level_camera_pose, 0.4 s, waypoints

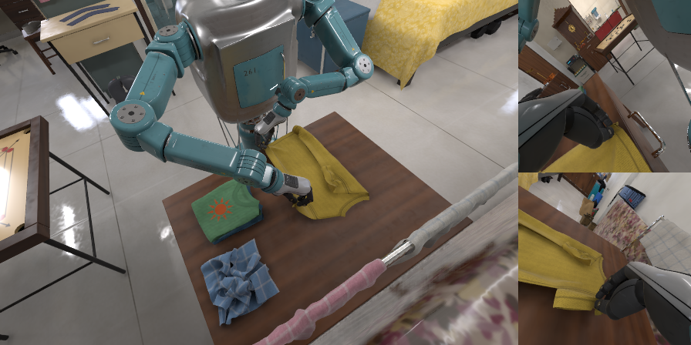R 34 627 342, 2 100 0, 100 -2 -1, 0, tips 16 42 123, 22 56 125, 4 54 123. L -58 666 611, -8 100 -5, 84 10 53, 0, tips 16 -42 122, 20 -57 124, 4 -55 123. Base. Camera 1430, -10 81 58, 99 12 0
R509657336502600500600498499000t500500500i500500500m500500500 L485667403492600495584510553000t500500500i500500500m500500500 B500500500

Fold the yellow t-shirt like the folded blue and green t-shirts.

R509656336502600500600498499000t500512496i498490496m500498499 L486667403492600495584510553000t500492497i500508497m500501500
